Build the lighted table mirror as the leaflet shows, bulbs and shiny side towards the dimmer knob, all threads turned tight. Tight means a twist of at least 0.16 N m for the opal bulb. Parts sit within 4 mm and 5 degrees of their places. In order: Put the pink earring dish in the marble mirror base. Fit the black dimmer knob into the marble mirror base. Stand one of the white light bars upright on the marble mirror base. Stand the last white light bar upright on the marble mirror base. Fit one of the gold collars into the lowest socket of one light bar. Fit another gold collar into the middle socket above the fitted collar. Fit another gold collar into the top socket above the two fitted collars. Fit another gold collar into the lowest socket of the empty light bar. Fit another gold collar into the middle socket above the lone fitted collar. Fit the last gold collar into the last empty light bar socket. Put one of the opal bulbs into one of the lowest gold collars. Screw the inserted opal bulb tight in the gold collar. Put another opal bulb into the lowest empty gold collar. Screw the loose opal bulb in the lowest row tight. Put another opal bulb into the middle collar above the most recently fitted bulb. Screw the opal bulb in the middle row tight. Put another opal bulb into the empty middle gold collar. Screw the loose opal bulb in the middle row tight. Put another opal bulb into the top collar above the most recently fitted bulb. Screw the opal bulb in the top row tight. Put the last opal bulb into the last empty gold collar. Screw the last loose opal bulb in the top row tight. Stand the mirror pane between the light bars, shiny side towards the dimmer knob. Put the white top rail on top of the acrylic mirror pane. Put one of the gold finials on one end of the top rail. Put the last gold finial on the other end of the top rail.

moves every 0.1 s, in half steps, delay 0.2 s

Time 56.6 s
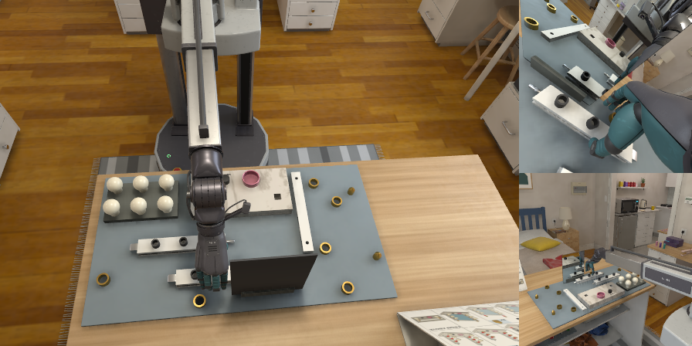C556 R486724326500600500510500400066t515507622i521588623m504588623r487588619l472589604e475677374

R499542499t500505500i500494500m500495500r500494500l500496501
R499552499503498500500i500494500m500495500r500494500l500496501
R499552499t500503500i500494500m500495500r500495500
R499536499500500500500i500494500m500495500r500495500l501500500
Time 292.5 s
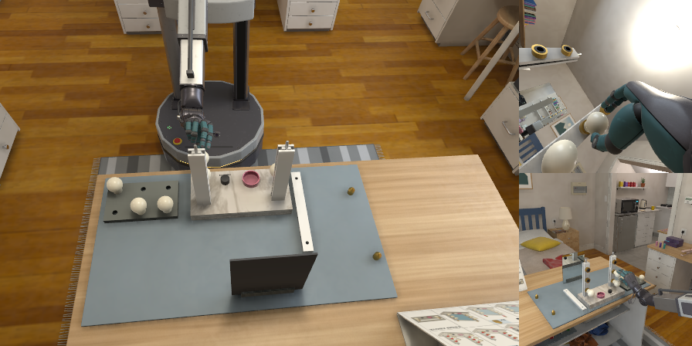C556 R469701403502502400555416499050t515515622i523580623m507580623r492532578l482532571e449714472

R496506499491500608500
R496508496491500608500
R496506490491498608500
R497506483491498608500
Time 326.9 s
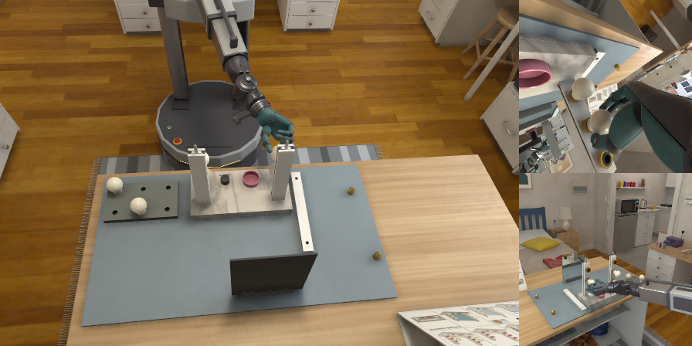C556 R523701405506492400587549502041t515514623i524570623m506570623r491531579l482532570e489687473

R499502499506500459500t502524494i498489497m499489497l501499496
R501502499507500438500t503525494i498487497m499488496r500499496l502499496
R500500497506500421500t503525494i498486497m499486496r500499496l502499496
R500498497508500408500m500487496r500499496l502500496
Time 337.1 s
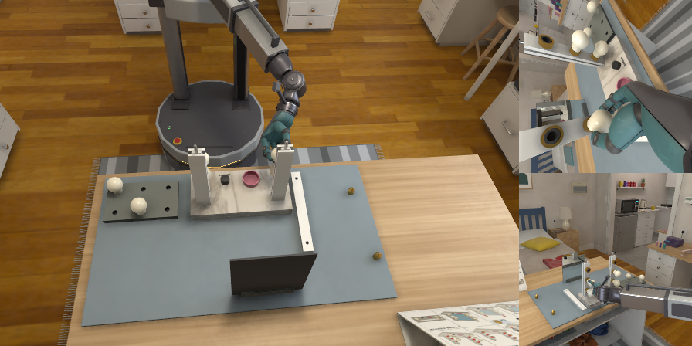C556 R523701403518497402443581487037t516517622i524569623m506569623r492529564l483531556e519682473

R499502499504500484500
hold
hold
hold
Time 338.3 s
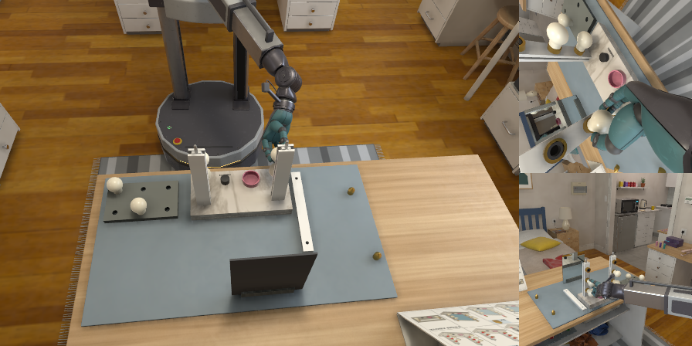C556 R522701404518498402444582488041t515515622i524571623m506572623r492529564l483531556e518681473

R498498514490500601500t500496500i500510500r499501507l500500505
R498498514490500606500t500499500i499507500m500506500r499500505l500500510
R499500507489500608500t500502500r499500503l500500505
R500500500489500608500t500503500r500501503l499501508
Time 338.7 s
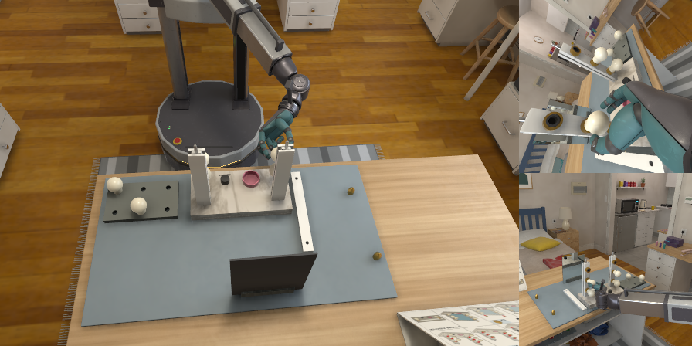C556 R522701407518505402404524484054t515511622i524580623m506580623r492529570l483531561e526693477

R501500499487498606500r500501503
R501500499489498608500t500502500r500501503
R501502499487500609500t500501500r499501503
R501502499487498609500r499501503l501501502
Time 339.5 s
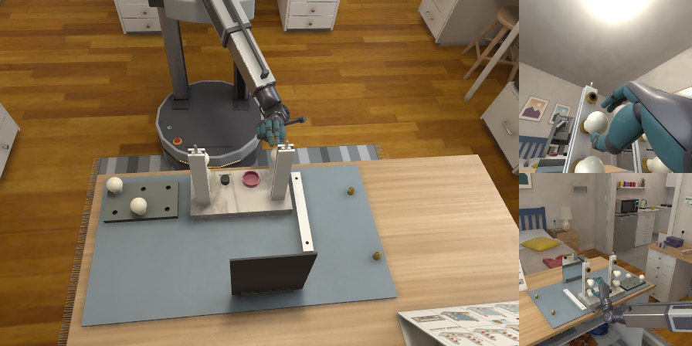C556 R523700408506508400483402491051t515515622i523581623m506581623r491531578l482532570e509718476

R500506497490498606500
R500506497490498609500
R500508497490498609500
R497508497491498608500
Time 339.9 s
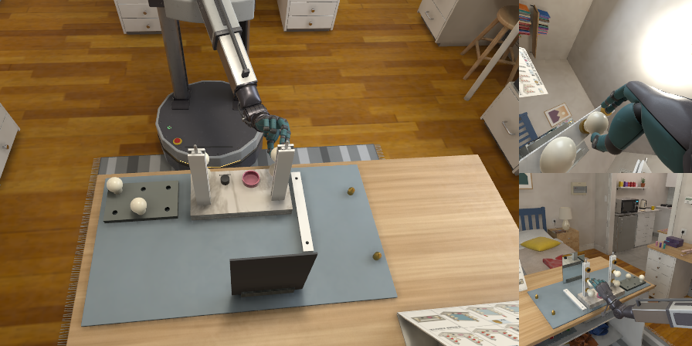C556 R523700408501502400560420499051t515515622i523581623m506581623r491532578l482532570e494713476

R497508492491498608500
R498506484491498608500
R497506480493498598500
R495506482494498591500
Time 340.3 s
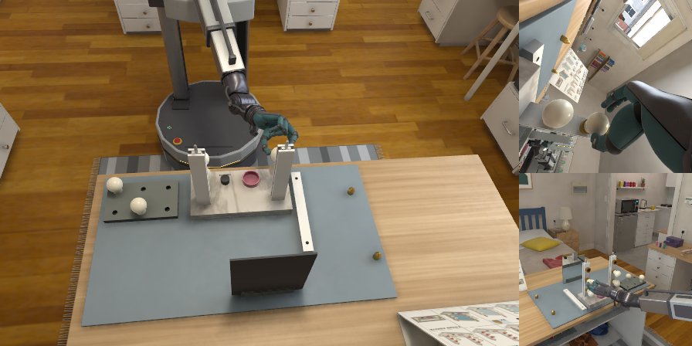C556 R524701407503496400599488503051t515515622i523581623m506581623r491532578l482532570e486699474

R495504485495500575500
R495502487496500560500
R497504492498500537500
hold
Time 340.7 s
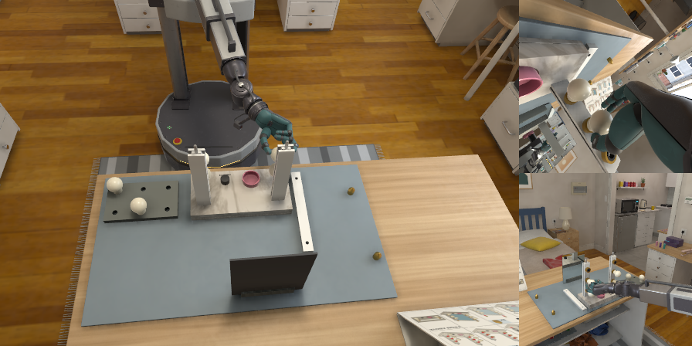C556 R523701404506493400590544503051t515515622i523581623m506581623r491532578l482532570e488688472

R499504499500500503500
hold
Ri500503500m500499500
Rt500503500i500499500m500495500
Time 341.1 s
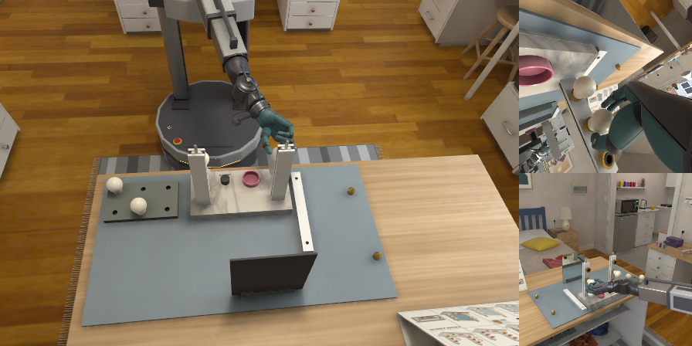C556 R523701403507493400587550502051t515515622i523581623m506580623r491532578l482532570e489686471

R497504500t500504500m500495500
R497504500499500499500i500499500m500494500
Rt500498500i500499500m500494500
R499504499i500499500m500494500
Rm500494500
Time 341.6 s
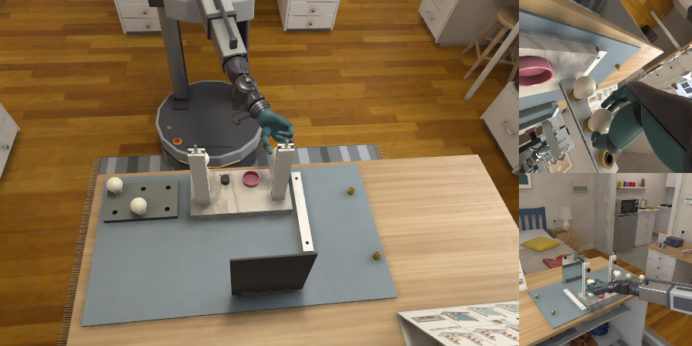C556 R523701403507492401587549502045t515516622i523580623m506573623r491532578l482532570e489687472

Rm500500499
hold
Ri500499500
Ri500504500
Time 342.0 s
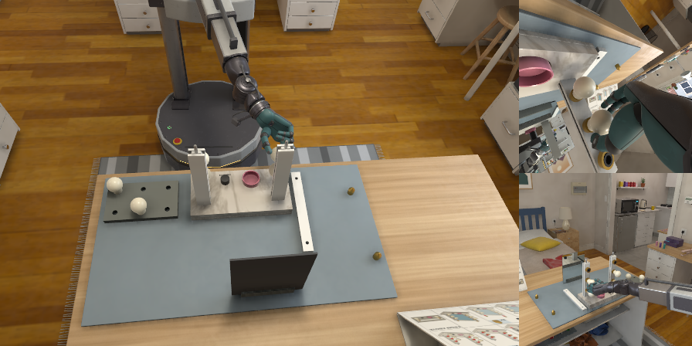C556 R523701404507492401587549502046t515514622i523579623m506572623r491532578l482532570e489687472

R499504499502500486500t501510499i500499500m500495499r500499499l501500500
R501502499503500465500t502523495i499492499m500489497r500499496l501499497
R501502499506500442500t503533490i499485499m499483495l502499496
R501500499508500425500i499487498m499483494r500499496
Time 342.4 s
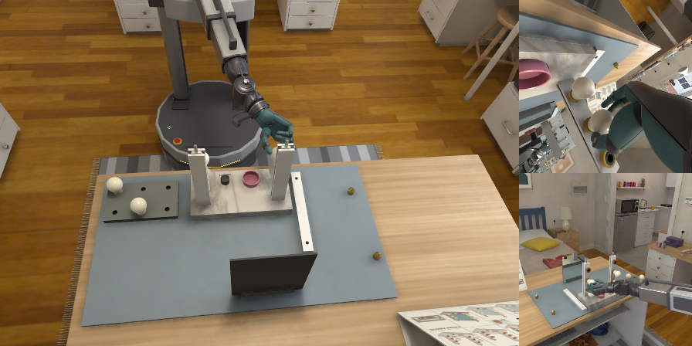C556 R523702404506493400592538502041t515518622i523578623m507571622r491531577l482532569e488689472

R500500497509500412500t503532489i499488498m499478492r500499496l502500496
R500498497507500402500m499477492r500499496l501499496
R498498496507500394500r500499496l501499496
R497498497510500391500r500499496l501500496
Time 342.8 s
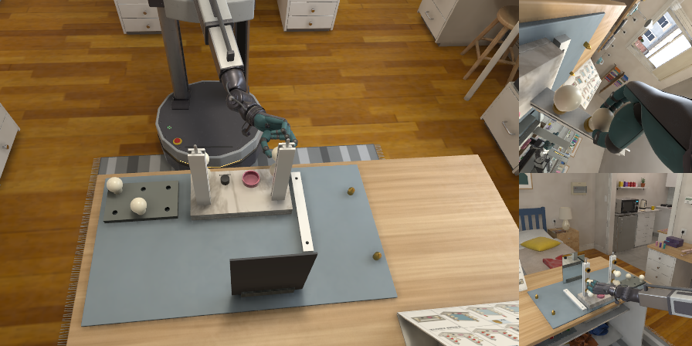C556 R524701404503497400597476503036t516520622i523572623m506571623r491530573l483531564e487701471

R496498499510500391500i500490498r500499496l501500497
R496498499510502391500t501533488m501480492r500499496l501500497
R497498497510502391500r500500496l500500498
R497500500510502391500r500500496
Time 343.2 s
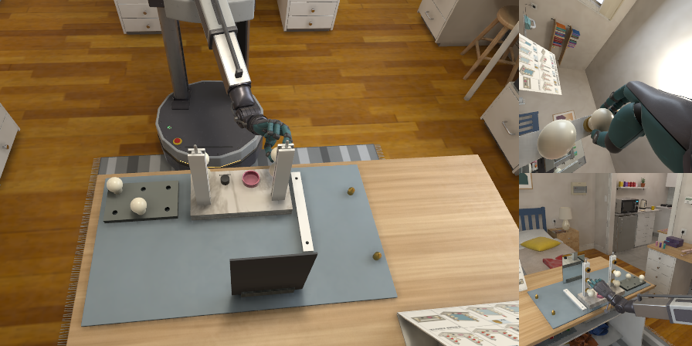C556 R523701403503504400550413498036t517520622i523571623m505570623r492529569l484530559e496715471

R497500500510502391500
R496500499510502391500r500500497l500501499
R497502497510502391500
R497502497509502392500
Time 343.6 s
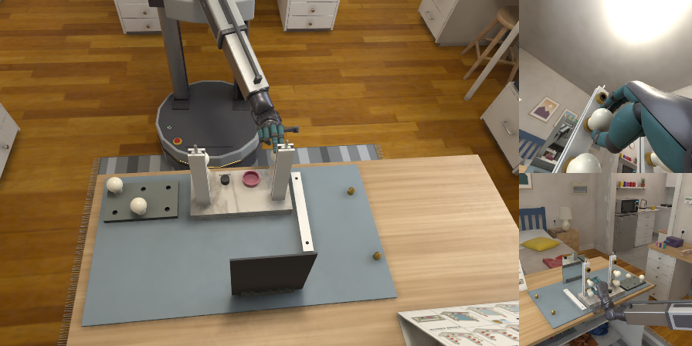C556 R523701403508508401471405490036t516519622i524571622m507570623r492529566l483530557e512718472

R496504499510502391500
R497504500510502391500
R499504499511502392500
R500506497511500392500
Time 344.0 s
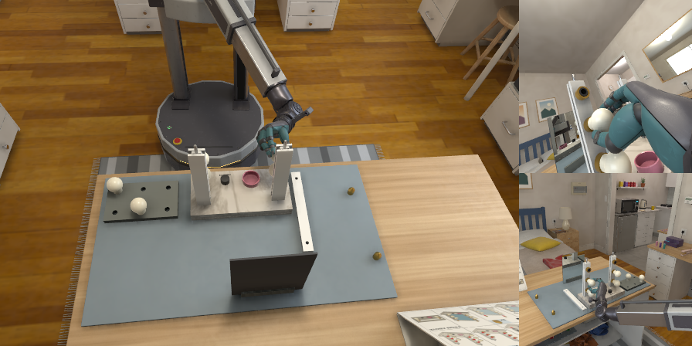C556 R522701403514507401411457484036t515520622i524571622m507570623r492529565l483531556e525708473

R497506497511500392500
R499506499513500391500
R499506499514500395500
R499506499513500399500
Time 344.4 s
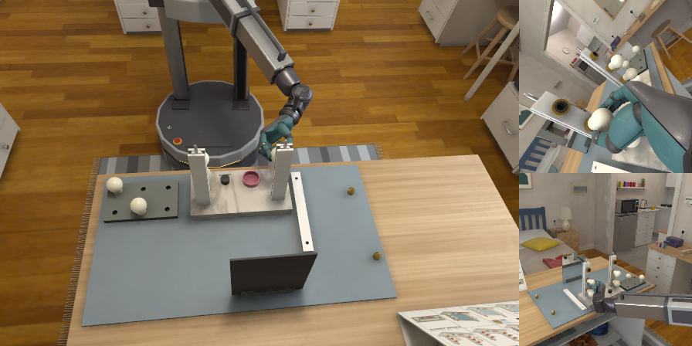C556 R522701403518502402408536484036t515520622i524571622m507570623r492529565l483531556e526692473

R499506499510500411500m498478491r500500498l501500501
R500506497508500430500
R500506497506500453500
Rt509533488i498492498
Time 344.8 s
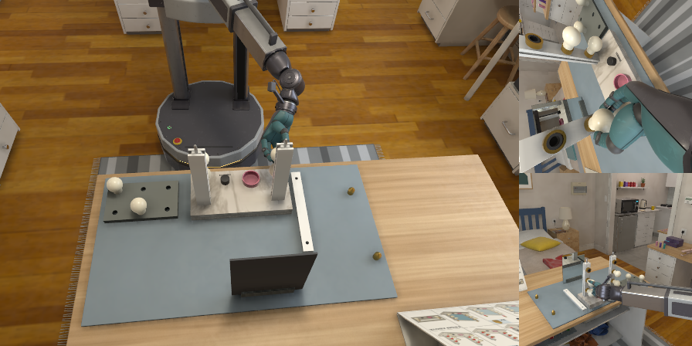C556 R522701403517496402450586488035t510520622i524570622m506571623r492529564l483531556e518681473

hold
Rt512532489
R497504497501500499500
hold
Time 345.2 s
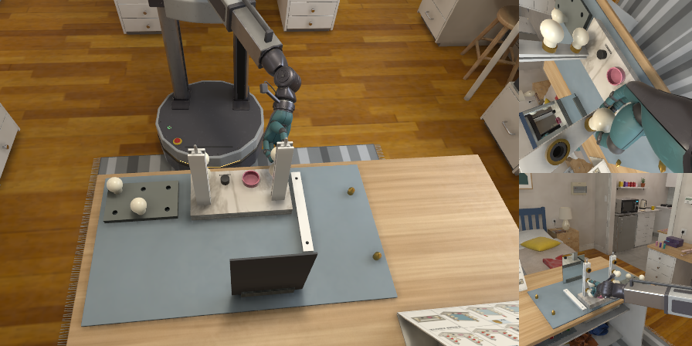C556 R523701403517496402457590489034t510522621i524571622m505570623r492529564l483531556e516680473

R499502499t508530489i498489498
hold
R499502499501500496500
R499504499501500490500
R499504499501500484500
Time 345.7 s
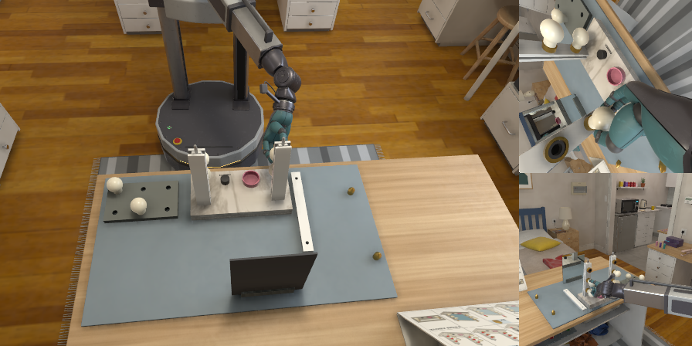C556 R523701403517496402458590489032t513523621i524572622m505569623r492529564l483531556e516680472

R499504499502500480500
R499502499504500482500
R500502500502500483500t509529489i497488498m501481491
R500502500501500487500
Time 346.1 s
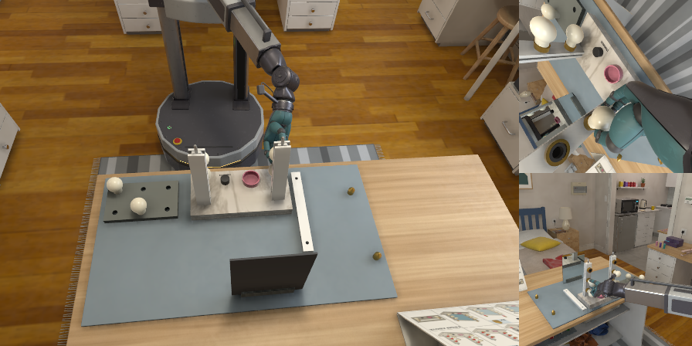C556 R523701403517495402468594490031t513524621i524572622m504567623r492529564l483531556e514679472

hold
R497502500
Rt508527490i498486497
hold
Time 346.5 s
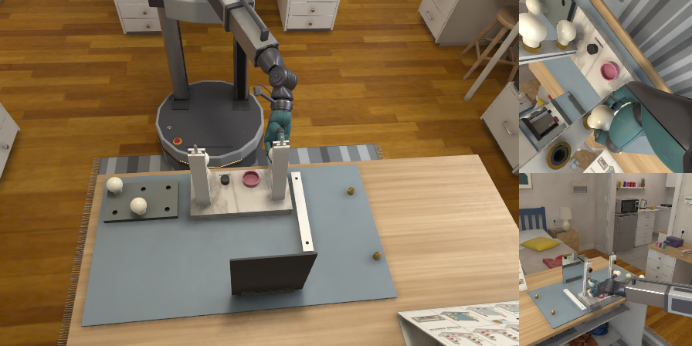C556 R523701403517494402474596490031t515524621i522573623m506567623r492529564l483531556e513679472

R497502500503500494500
R499502501503500489500
R499502501502500486500
R497502500502500483500
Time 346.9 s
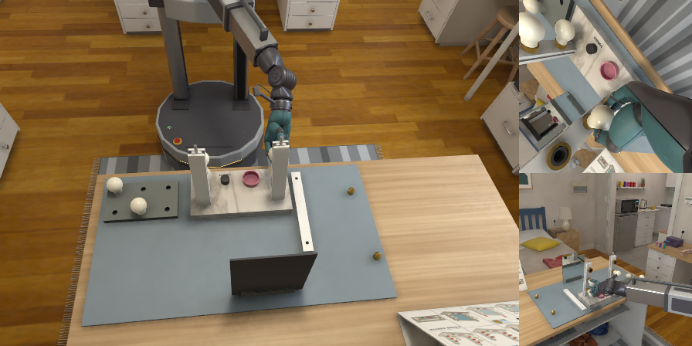C556 R523701403517494402477597491031t515524621i522572622m506567623r492529564l483531556e512678472

R497502500504500482500
R497502500504500482500
R497502500502500486500
Rt508528490i499487498m499485493
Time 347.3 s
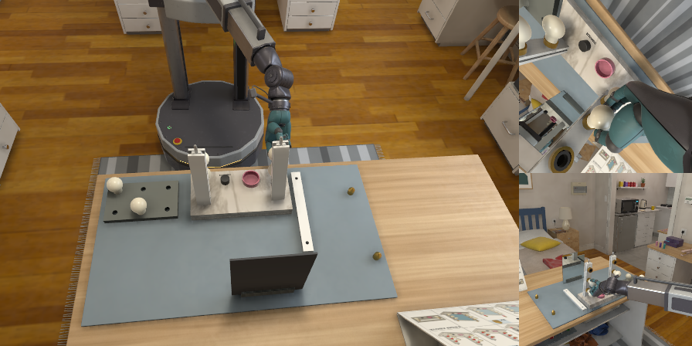C556 R523701403516494402489599492029t514524621i522572622m506564622r492529564l483531556e510678472

hold
hold
R497504500501500493500
R497504500502500486500
R497504500502500483500
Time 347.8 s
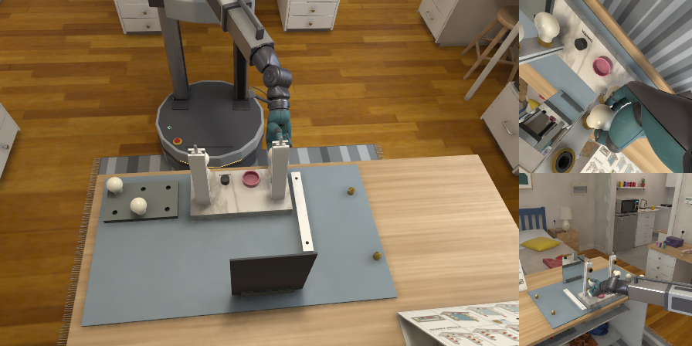C556 R523701403516493402491599492029t514524621i523572623m505564622r492529564l483531556e509678472

R496502502504500482500
R494504500504500482500
R494504500504500484500
Rt510527490i498487497m500488494
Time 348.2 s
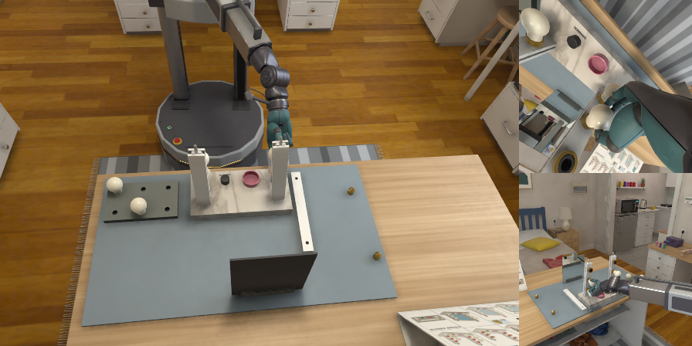C556 R524701403515493401503600493027t513525621i522572623m505562621r492529564l483531556e507677472

R493504499501500496500
hold
hold
R493504502t509521493i499491498m500491496r500500499
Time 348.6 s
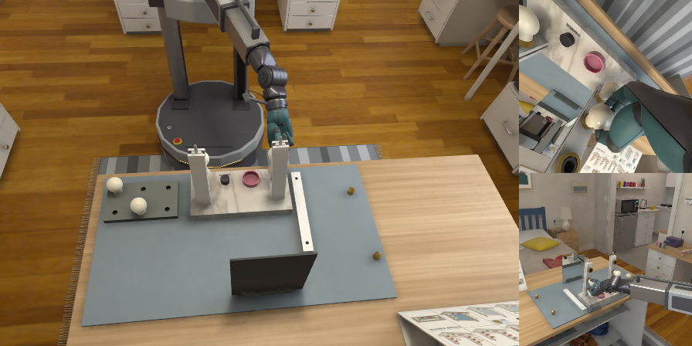C556 R524701403515492401509599494026t513525621i522571622m505561621r492529564l483531556e506677472

Rt503507499i500497500m500497499l500500501
Rt500499500i500501500m500501500r499500500l500500499
Rr499500500l501500500
Rr500500499l501500500
Rt501500500i500501500m500500499r501500500l500500501
Rt502498499i500503500m500502499
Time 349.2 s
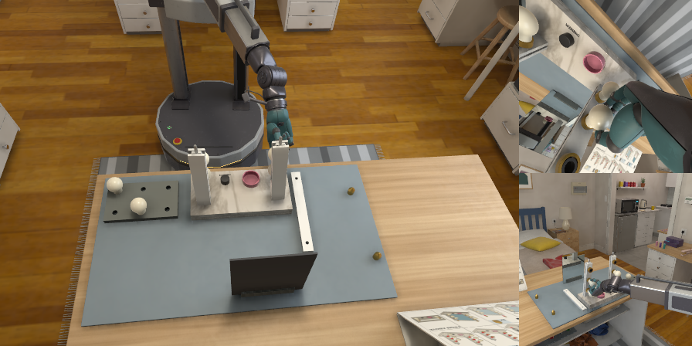C556 R523701403515493401509599494031t512522621i522573622m505563621r492528564l483531556e506677472

Rt503494500i500508501m500510501r500500503l500500502
Rt504490501i501511501m501518501r500499505l500500508
Rt503491501m501517501r499502509l500499508
Rt501497501i502503500m501508501r499502507l500500506
Ri501499499r499501504
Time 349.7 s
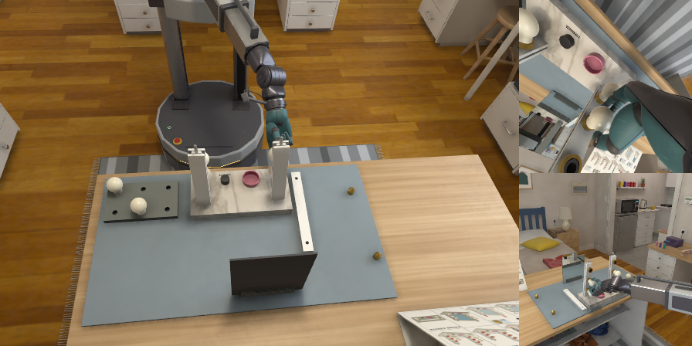C556 R523701403515493401509599494051t515515622i522583623m505577622r492528569l483531561e505677472

Rr500501503l500501502
Rt500501500i500498500r500501504l500502506
Ri500498500
Rr500501502
